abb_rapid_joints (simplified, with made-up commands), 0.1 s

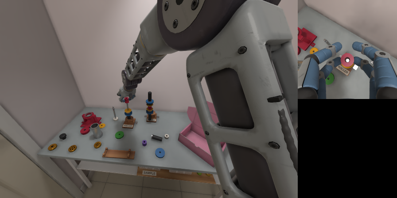R joints -34 29 98 -1 13 91, 895 409 1007, 53 36 -77, 57 -82 1, 20, tips 19 -18 147, 18 18 146, -18 19 147, -18 -20 147. Torso joints 366. Base. Camera 317 198 1360, 85 8 -52, 9 -100 0
MoveAbsJ [-34.5,29.0,98.3,-1.1,13.3,90.8], v10, fine, tool0;
g_MoveTo 20.1;
Set_thumb [18.5,-18.1,146.6];
Set_index [18.4,17.9,146.4];
Set_middle [-18.4,19.3,146.8];
Set_ring [-18.4,-19.7,146.8];
Set_torso [365.6];
Set_base [0.0,0.0,0.0];

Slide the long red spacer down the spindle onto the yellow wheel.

MoveAbsJ [-34.4,31.3,99.9,-1.4,9.3,91.1], v200, fine, tool0;
g_MoveTo 20.3;
Set_thumb [18.5,-18.9,146.8];
Set_index [18.4,18.3,146.5];
Set_middle [-18.4,11.5,144.0];
Set_ring [-18.4,-11.6,144.7];
